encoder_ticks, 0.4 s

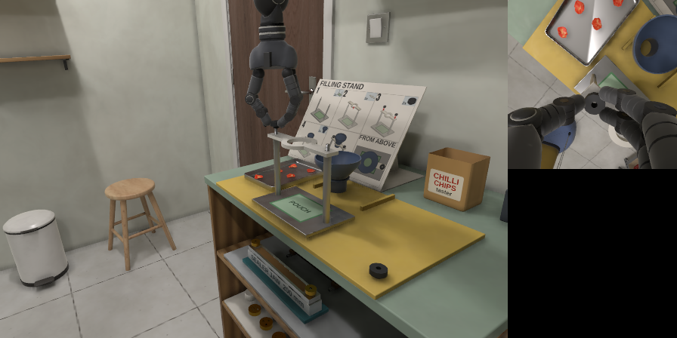R joints 115 20 -129 81 -64 28 -138, 909 -150 223, 0 0 -100, 30 -95 0, 18, tips 0 -21 176, 15 18 178, -15 21 177. Torso joints 726. Base. Camera 232 -606 386, 74 58 -34, 60 -80 -5
3358,2270,586,2967,1316,2362,476,18,0,-21,176,15,18,178,-15,21,177,726,0,0,2048

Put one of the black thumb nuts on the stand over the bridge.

3355,2269,586,2967,1317,2360,477,2,0,-13,173,15,13,176,-15,15,175,726,0,0,2048
